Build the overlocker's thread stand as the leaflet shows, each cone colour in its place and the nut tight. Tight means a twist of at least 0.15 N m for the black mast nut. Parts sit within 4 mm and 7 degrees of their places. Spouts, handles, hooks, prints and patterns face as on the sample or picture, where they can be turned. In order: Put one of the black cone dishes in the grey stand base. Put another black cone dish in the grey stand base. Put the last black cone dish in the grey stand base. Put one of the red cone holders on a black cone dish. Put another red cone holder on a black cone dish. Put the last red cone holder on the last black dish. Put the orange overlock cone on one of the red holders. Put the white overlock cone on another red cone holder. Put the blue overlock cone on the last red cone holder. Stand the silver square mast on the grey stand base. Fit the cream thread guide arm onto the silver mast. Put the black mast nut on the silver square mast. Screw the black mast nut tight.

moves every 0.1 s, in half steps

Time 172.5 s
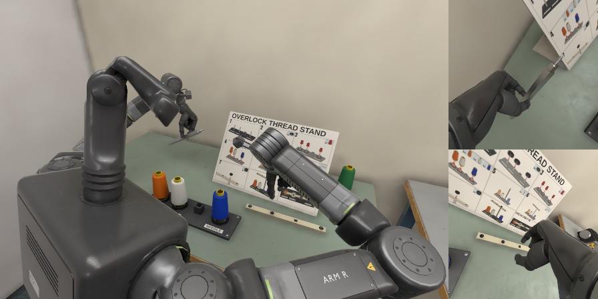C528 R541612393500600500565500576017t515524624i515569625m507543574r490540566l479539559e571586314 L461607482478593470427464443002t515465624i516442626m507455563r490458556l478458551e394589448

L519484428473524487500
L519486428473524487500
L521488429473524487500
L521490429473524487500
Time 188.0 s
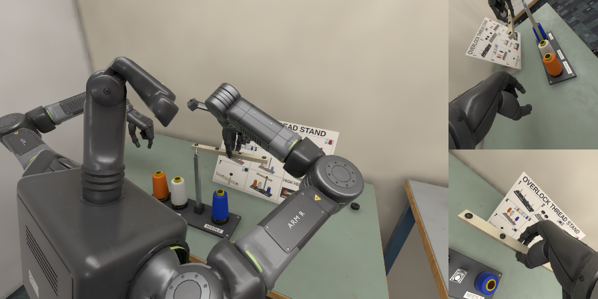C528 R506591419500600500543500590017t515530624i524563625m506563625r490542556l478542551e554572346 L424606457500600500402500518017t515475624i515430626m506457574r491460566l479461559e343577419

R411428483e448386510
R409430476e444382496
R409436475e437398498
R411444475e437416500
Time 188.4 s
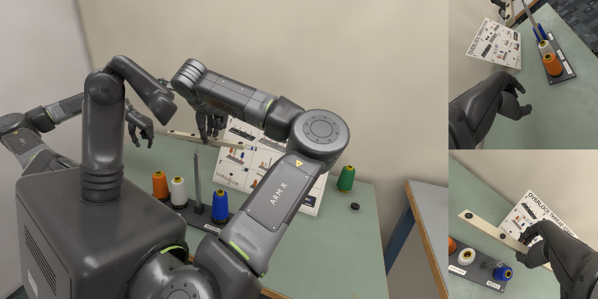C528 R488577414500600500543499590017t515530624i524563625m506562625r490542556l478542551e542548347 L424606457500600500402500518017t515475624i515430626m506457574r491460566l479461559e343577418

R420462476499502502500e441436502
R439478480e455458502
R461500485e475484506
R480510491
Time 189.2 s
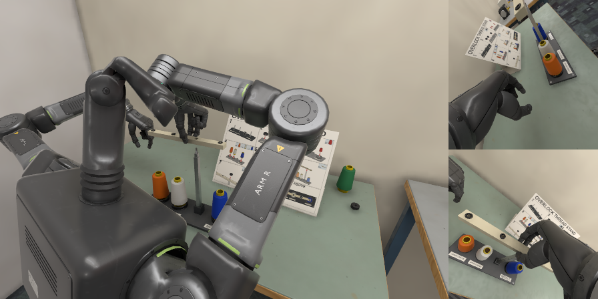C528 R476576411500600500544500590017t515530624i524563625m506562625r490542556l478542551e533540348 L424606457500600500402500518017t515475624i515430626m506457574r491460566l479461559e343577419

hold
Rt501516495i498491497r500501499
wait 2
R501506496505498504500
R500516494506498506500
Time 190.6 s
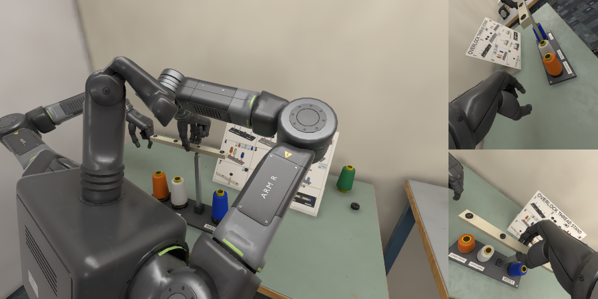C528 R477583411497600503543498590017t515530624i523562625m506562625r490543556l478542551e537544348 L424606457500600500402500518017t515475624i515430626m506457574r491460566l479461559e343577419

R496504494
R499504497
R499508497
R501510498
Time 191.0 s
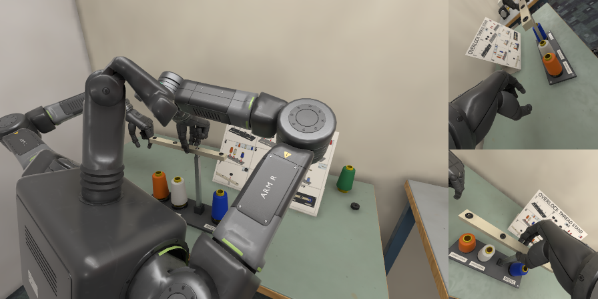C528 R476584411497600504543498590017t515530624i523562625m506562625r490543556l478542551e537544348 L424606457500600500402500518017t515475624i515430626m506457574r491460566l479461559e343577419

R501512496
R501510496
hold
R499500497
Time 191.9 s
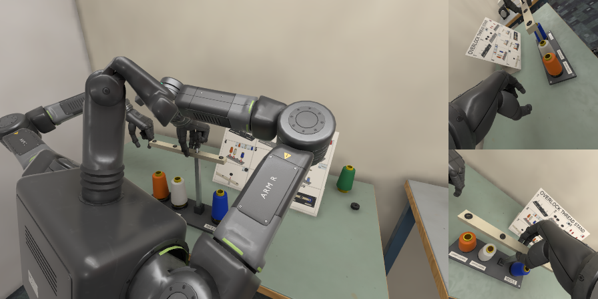C528 R476587411497600503543498590017t515530624i524562625m506563625r490543556l478542551e537545349 L424606457500600500402500518017t515475624i515430626m506457574r491460566l479461559e343577419

Rt500504499i500498499m500498499
R499500497t501500500i499501500m500501500
R501500498t500499500i499501500
R501500498500502500500t500498500i499502500m500502500
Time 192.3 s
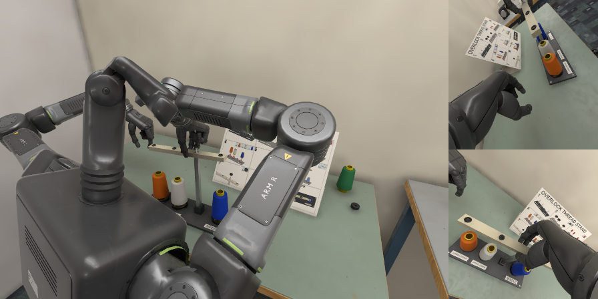C528 R475587411496600503542499591021t515528624i523564625m506564625r490543556l478542551e537546349 L424606457500600500402500518017t515475624i515430626m506457574r491460566l479461559e343577419

Rt500498500i500503500m500502500
R501494496t500495500i500506500m500506500r500499501l500499501
R501478496t500494500i501506500m500506500r500499502l500498504
R501458496t500496500m500505500r500499505l500499503
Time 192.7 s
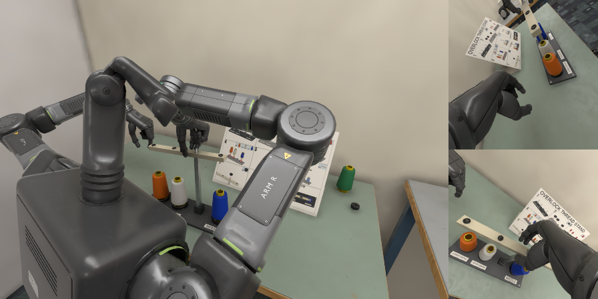C528 R476585411496600503543499590033t514523624i523570625m506570625r490542557l478540554e537545349 L424606457500600500402500518017t515475624i515430626m506457574r491460566l479461559e343577419

R503436497r500499504l501498503e488470486
R513426494500502500500t501497500i500503500m500503500r500499506l501499504
R549442486t501496500i500504500m500504500r500499505
R589472479501502498500r500499504l500501503
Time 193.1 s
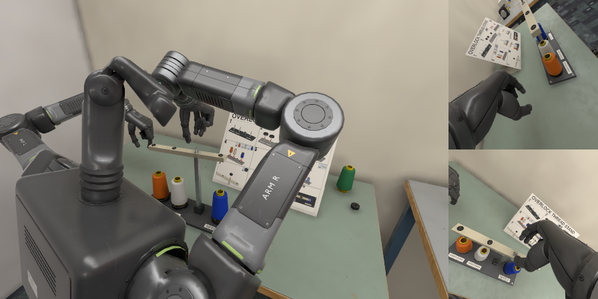C528 R482573409496600503544499590040t515520624i524574625m506574625r490540564l479539558e537540344 L424606457501600500402501518017t515475624i515430626m506457574r491460566l479461559e343577419

R613500476501502498500r500500502l500500502
R614514474500504500500
R612524473498504499500e569538438
R609528475e561538436
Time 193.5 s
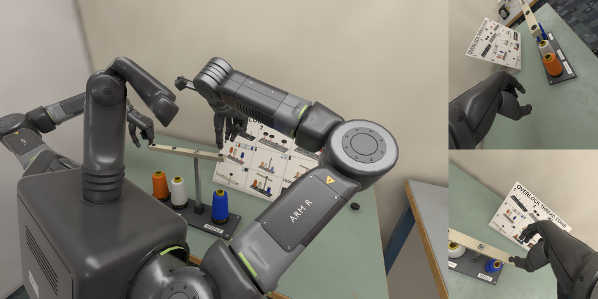C528 R505577405497600503546499589042t515519624i524575625m506575625r490540566l478539559e553547332 L424606457500600500402500518017t515475624i515430626m506457574r491460566l479461559e343577419

R609530475499502497500
R611532477
R611532482501504498500
R612532486
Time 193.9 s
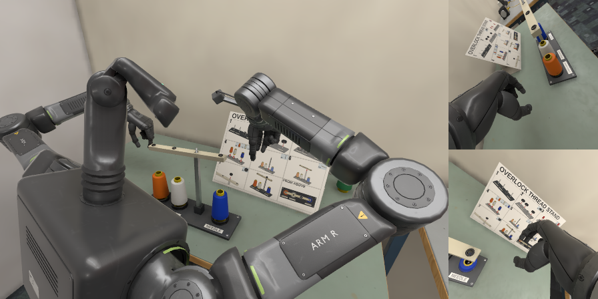C528 R528584401498600502548499588042t515519624i524575625m506575625r490540566l478539560e564557319 L424606457501600500402500518017t515475624i515430626m506457574r491460566l479461559e343577419

R611532488500504500500
R610532492e523534451
R611532496499502497500
R611532501501502498500
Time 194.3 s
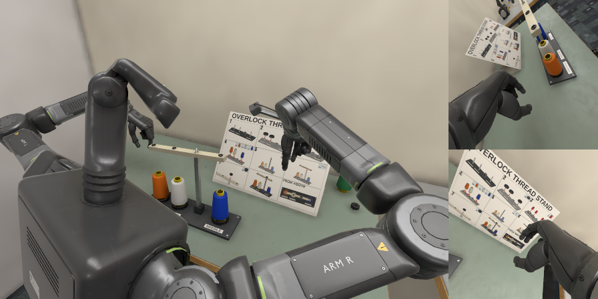C528 R551590400498600502549500587042t515519624i524575625m506575625r490540566l478539560e569565308 L424606457500600500402500518017t515475624i515430626m506457574r491460566l479461559e343578419

R609532506501504498500
R612534511
R609532515501504498500
R610532517e503520505
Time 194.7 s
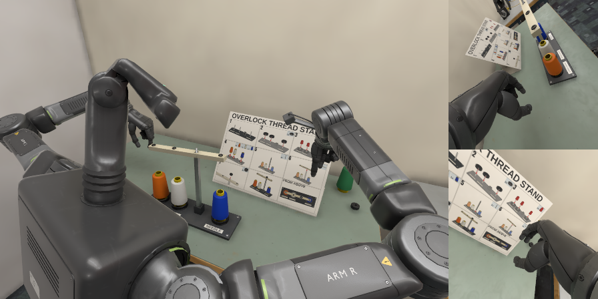C528 R574598403498600502551500586042t515519624i524575625m506575625r490540566l478539560e571572306 L424606457500600500402500518017t515475624i515430626m506457574r491460566l479461559e343578419

R607532520501502498500e500514519
R608532525501502498500
R603538527501504498500
R604542528501504498500
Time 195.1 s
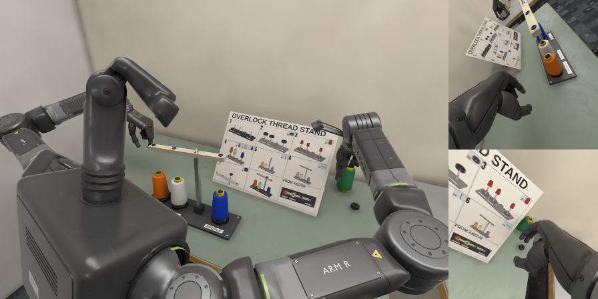C528 R596606409499600501553500585042t515519624i524575625m506575625r490540566l478539560e571575311 L424606457500600500402500518017t515475624i515430626m506457574r491460566l479461559e343577418

R599550526
R593558524501504498500
R583570523
R569578521501502498500
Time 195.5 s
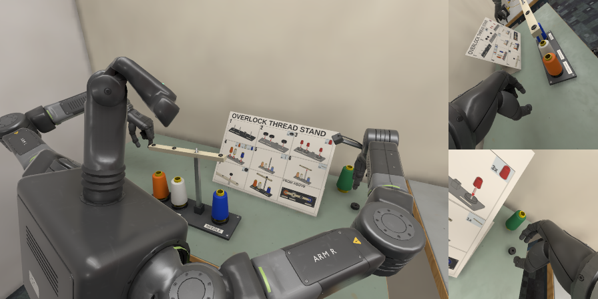C528 R615619414499600500554500584042t515519624i524575625m506575625r490540566l478539560e568581322 L424606457500600500402500518017t515475624i515430626m506457574r491460566l479461559e343577418

R552580515501502498500
R530570510
R513554504501502498500
R504536501
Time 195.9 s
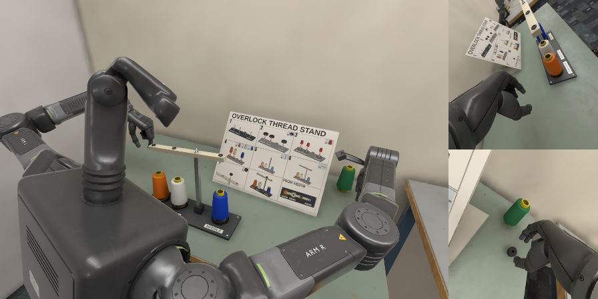C528 R621633416500600500555500583042t515519624i524575625m506575625r490540566l478539560e565588330 L424606457500600500402500518017t515475624i515430626m506457574r491460566l479461559e343577418

R500518500e499504504
R501510498
R501502498
hold
hold
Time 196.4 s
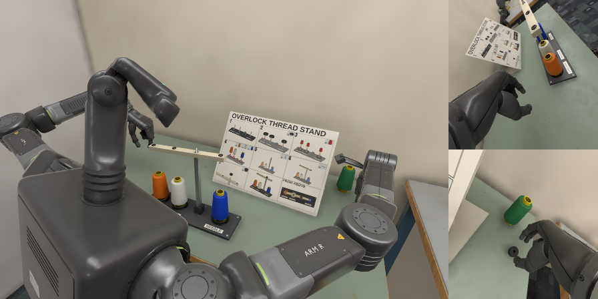C528 R621635416500600500555500583042t515519624i524575625m506575625r490540566l478539560e565589330 L424606457500600500402500518017t515475624i515430626m506457574r491460566l479461559e343577418

hold
R497510497
R497522495500502500500t500503500i500499500m500498500
R497532495t500505500i500496500m500496500
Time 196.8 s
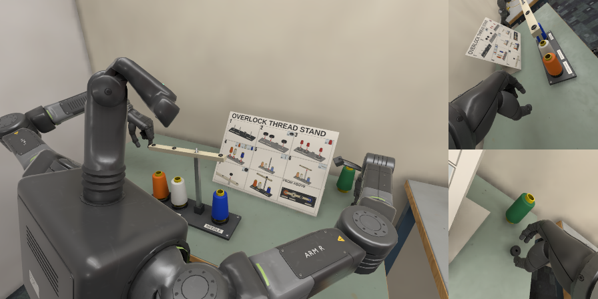C528 R621638416500600500556500583040t515520624i524574625m506574625r490540566l478539560e566590330 L424606457500600500402500518017t515475624i515430626m506457574r491460566l479461559e343577418

R499534496m500496500
R499528497t500504500i500496500m500496500
R499520497t500503500i500497500m500496500
R498508499t500503500i500496500m500496500
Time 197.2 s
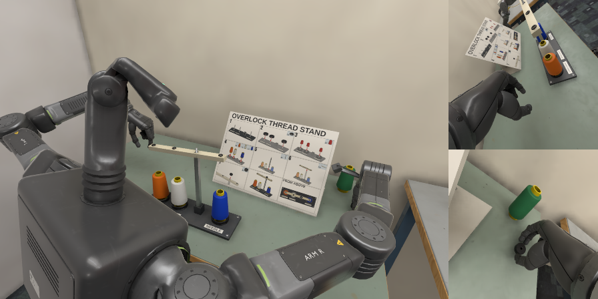C528 R621644416500600500556500583029t516525624i524569625m506569625r490540566l478539560e565593329 L424606457500600500402500518017t515475624i515430626m506457574r491460566l479461559e343577418

Rt499503500m500496500
Rt499503500i500497500m500496500
Rt500503500i500497500m500496500
Rt500499500i500497500m500501500
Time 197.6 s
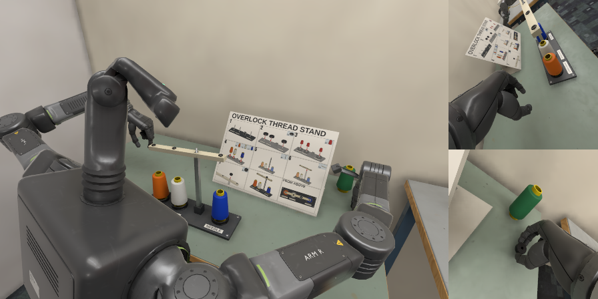C528 R621644416500600500556500583024t515527624i524565625m506565625r490540566l478539560e565594329 L424606457500600500402500518017t515475624i515430626m506457574r491460566l479461559e343577418

Ri500497500m500501500
Ri500496500
R499488497
R499470497t500504500i500501500m500499500
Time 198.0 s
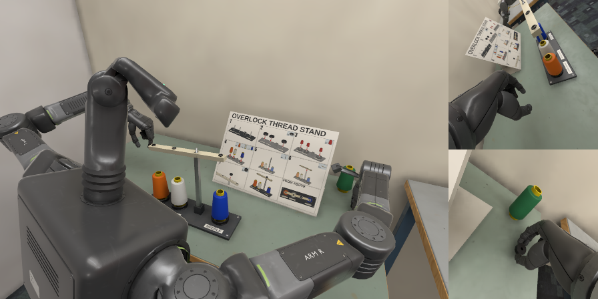C528 R621643416500600500556500583025t515525624i524563625m506566625r490540566l478539560e565593329 L424606457500600500402500518017t515475624i515430626m506457574r491460566l479461559e343577418

R499446496500494500500t501509498i499499499m500497499r500500498l501501498
R499424496500480500500t501507498r500500497
R497414497500468500500i499497499m500497499l501500497
R489410496500462500500t501506499i500495499m500496499r500500497l500500498
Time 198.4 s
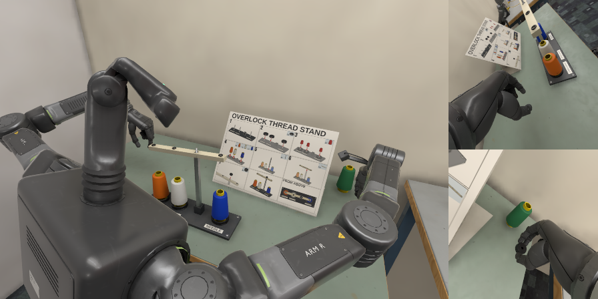C528 R620628416500600500543500590022t515528624i523564625m506565625r490540563l479539557e565588331 L424606457500600500402500518017t515475624i515430626m506457574r491460566l479461559e343577418

R480410491500460500500t501508499r500500497l500500498
R468412488500458500500r500500497l500500498
R459418484500460500500t501510498i499495499m500496499r500500497l501501498
R447424481500460500500i499494498m500495498l500501498e506466481
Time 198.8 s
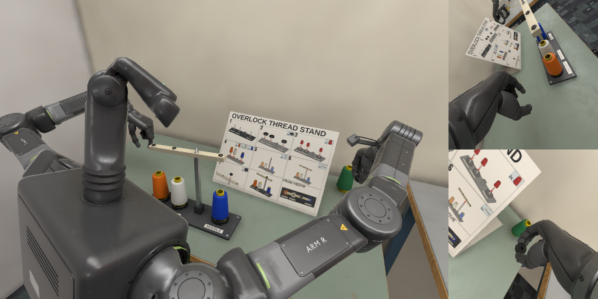C528 R614611414501600500515500599021t515528624i524564625m507565625r491540559l479540554e564580332 L424606457500600500402500518017t515475624i515430626m506457574r491460566l479461559e343577418

R439434476499460502500t501511497i499493498m499494498r500501497l500501498
R430442475499460502500t501513497i499492498m499493498l500500498
R427454474499460502500l500501498
R423460473500460500500t501514496m500494498r499501499
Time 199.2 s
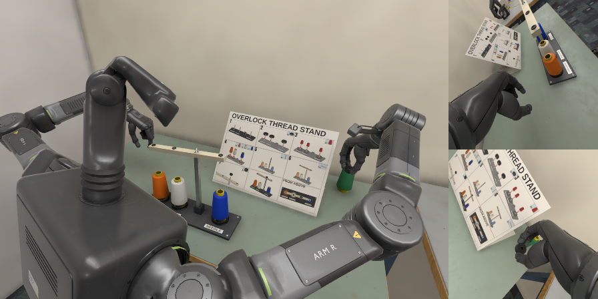C528 R599600409500600500486500599020t515528624i524563625m506564625r491541557l478541551e567576324 L424606457500600500402500518017t515475624i515430626m506457574r491460566l479461559e343577418

R417466471499460502500
R413472471499460502500
R414478472499460502500r500502499e508500475
R414478474499460502500
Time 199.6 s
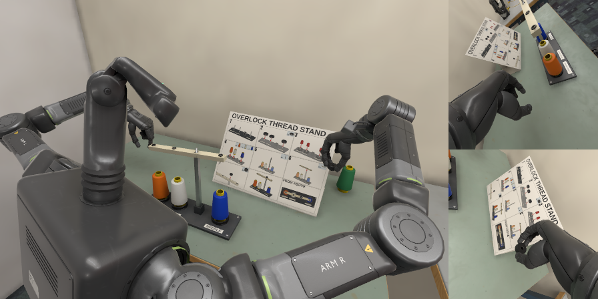C528 R582594404501600500459500591020t515528624i524563625m506564625r490543556l478542551e569577318 L424606457500600500402500518017t515475624i515430626m506457574r491460566l479461559e343577418

R413480476499460502500
R410478479499460502500
R411480481499460502500
R410478485499460502500
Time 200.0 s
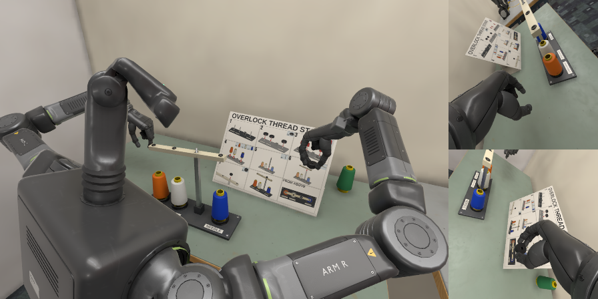C528 R564590400500600500435500576020t515528624i524563625m506564625r490543556l478542551e570577316 L424606457500600500402500518017t515475624i515430626m506457574r491460566l479461559e343577418

R411478488499460502500
R411478490499460502500e491492520
R410478494499460502500
R409478495500460500500
